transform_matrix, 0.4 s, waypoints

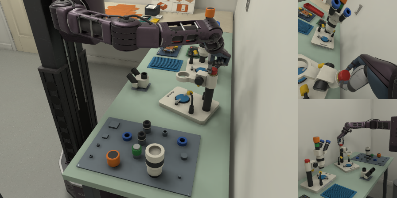R 626 -74 212, -3 -1 -100, 52 85 -3, 16, tips 13 19 105, 13 59 106, 6 38 58, -8 35 52, -19 34 47. Base. Camera 619 -914 651, -23 78 -59, 96 29 0
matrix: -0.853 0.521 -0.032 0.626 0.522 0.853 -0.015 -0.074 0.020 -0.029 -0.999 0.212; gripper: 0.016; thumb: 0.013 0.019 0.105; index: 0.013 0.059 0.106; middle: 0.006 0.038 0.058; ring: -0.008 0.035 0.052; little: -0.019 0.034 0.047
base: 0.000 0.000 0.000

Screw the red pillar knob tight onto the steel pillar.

matrix: -0.852 0.522 -0.033 0.626 0.523 0.852 -0.016 -0.074 0.020 -0.031 -0.999 0.212; gripper: 0.021; thumb: 0.003 0.017 0.105; index: 0.023 0.062 0.106; little: -0.018 0.034 0.048
